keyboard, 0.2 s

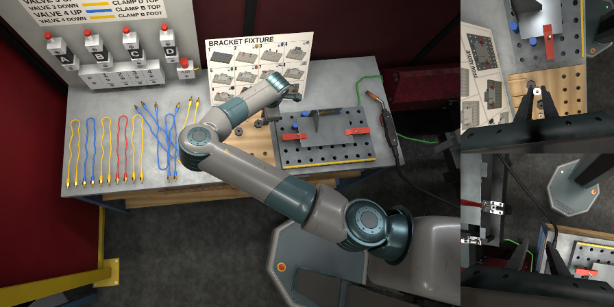R 818 1038 343, 0 100 0, -99 0 -11, 46. L 154 1082 475, 0 100 0, 10 0 -99, 20. Base. Camera 1199, 1 96 29, 100 -2 0

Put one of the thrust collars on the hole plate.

L> d44 f2 s12 x20
